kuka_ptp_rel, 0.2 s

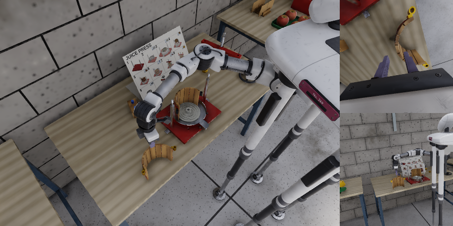R joints -50 100 -97 74 -79 87 26, 271 612 900, 1 -1 -100, -99 -13 -1, 40. Torso joints 601. Base. Camera -228 721 1806, 54 -22 -81, -38 -93 0

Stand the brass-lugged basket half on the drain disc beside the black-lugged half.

PTP_REL {A1 -0.13, A2 -0.24, A3 -0.17, A4 -0.13, A5 -0.17, A6 -0.20, A7 -0.02}
